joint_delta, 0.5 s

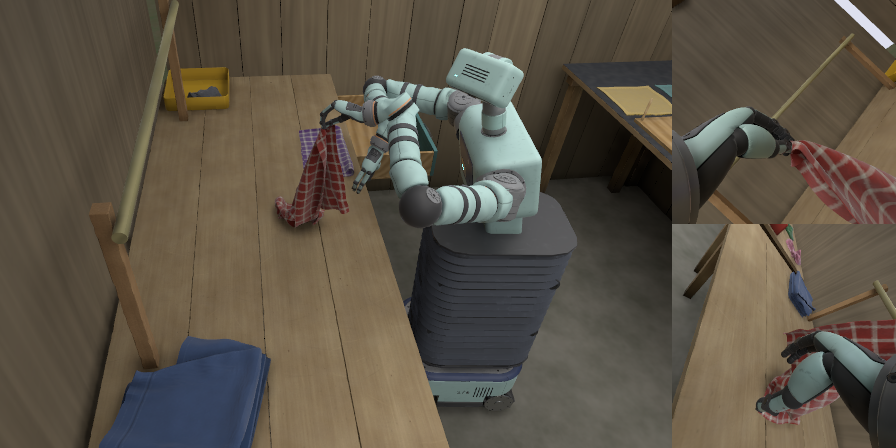R joints 88 50 -60 134 84 -91 66, 420 -12 950, 24 -8 -97, 50 86 5, 64, tips 13 1 105, 17 77 105, 3 77 105. L joints 110 64 -55 123 77 -97 104, 535 67 1191, 59 -14 -80, -77 18 -61, 0, tips 14 -44 103, 19 -52 105, 6 -44 104. Torso joints 171. Base. Camera 541 1262 1893, -3 -75 -66, -100 0 4

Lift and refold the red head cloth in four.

R616332411419482395572499t500500500i500500500m500500500 L500500500500499501500500t504468478i497524489m498509495 B500500500
